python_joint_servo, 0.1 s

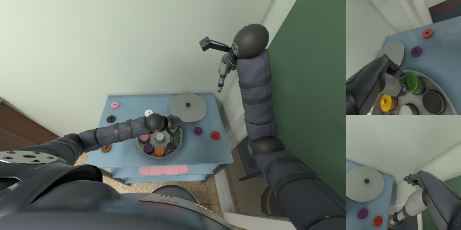R joints 52 1 -29 103 8 -115 32, 574 -54 372, 0 0 -100, 100 0 0, 96, tips 15 -12 123, 21 106 124, 4 106 125, -13 107 122, -28 104 102. L joints 23 39 -56 116 21 -63 33, 439 94 90, 0 0 -100, -87 50 0, 2, tips 17 -35 125, 16 -59 126, 7 -45 62, -10 -43 55, -22 -42 51. Torso joints 839. Base. Camera 119 19 719, 55 15 -82, 27 -96 0
right.servo_j([0.900, 0.009, -0.509, 1.792, 0.144, -2.007, 0.554])
right.gripper.move(0.096)
right.move_thumb(0.015, -0.012, 0.123)
right.move_index(0.021, 0.106, 0.124)
right.move_middle(0.004, 0.106, 0.125)
right.move_ring(-0.013, 0.107, 0.122)
right.move_little(-0.028, 0.104, 0.102)
left.servo_j([0.398, 0.672, -0.976, 2.016, 0.366, -1.093, 0.574])
left.gripper.move(0.002)
left.move_thumb(0.017, -0.035, 0.125)
left.move_index(0.016, -0.059, 0.126)
left.move_middle(0.007, -0.045, 0.062)
left.move_ring(-0.010, -0.043, 0.055)
left.move_little(-0.022, -0.042, 0.051)
torso.move(0.839)
base.move(0.000, 0.000, 0.000)

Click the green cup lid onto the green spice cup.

left.servo_j([0.399, 0.676, -0.974, 2.015, 0.370, -1.089, 0.572])
left.gripper.move(0.000)
left.move_thumb(0.018, -0.049, 0.120)
left.move_index(0.018, -0.045, 0.121)
left.move_middle(0.007, -0.045, 0.063)
left.move_ring(-0.010, -0.044, 0.056)
left.move_little(-0.021, -0.042, 0.051)
